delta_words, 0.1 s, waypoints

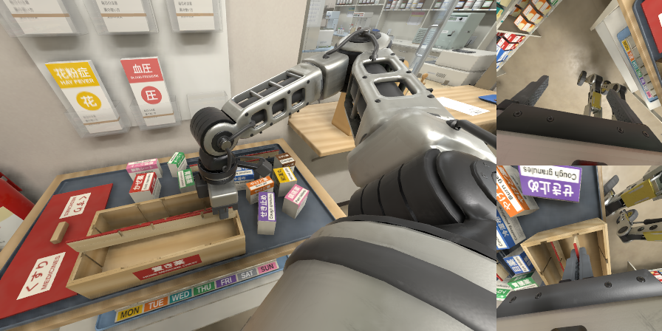R -58 351 246, -2 100 0, 28 0 -96, 3. L -422 270 -163, 0 100 0, 56 0 83, 110. Base. Head -46 41. Camera 466, 0 65 76, 100 0 0

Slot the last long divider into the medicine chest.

R right 1 down 5 ccw 1 close 3 L right 0 E502500
